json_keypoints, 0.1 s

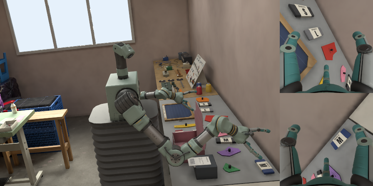R 698 -285 159, 82 1 -58, -57 -6 -82, 142, tips 0 -82 147, 71 41 147, -71 41 147. L 482 480 131, 88 21 -43, 44 -3 90, 142, tips 0 82 147, 71 -41 147, -71 -41 147. Base. Camera 173 -1557 934, -4 95 -32, 99 0 -11
{"right": {"points": [599.4, -286.5, 228.4, 744.1, -280.6, 225.5, 651.0, -289.5, 93.2], "thumb": [0.0, -81.9, 146.7], "index": [70.7, 40.8, 146.7], "middle": [-70.8, 40.8, 146.7]}, "left": {"points": [376.8, 454.7, 182.2, 518.1, 477.7, 203.7, 446.6, 482.0, 58.3], "thumb": [0.0, 82.0, 146.6], "index": [71.1, -41.0, 146.5], "middle": [-71.1, -41.0, 146.5]}, "base": [0.0, 0.0, 0.000]}

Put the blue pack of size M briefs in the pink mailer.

{"right": {"points": [617.5, -272.2, 209.5, 762.1, -265.6, 207.1, 669.3, -270.3, 74.3], "thumb": [0.0, -81.8, 146.7], "index": [70.7, 40.8, 146.8], "middle": [-70.7, 40.8, 146.8]}, "left": {"points": [376.9, 454.8, 182.2, 518.2, 477.8, 203.7, 446.6, 482.3, 58.3]}, "base": [0.1, -0.1, 0.000]}
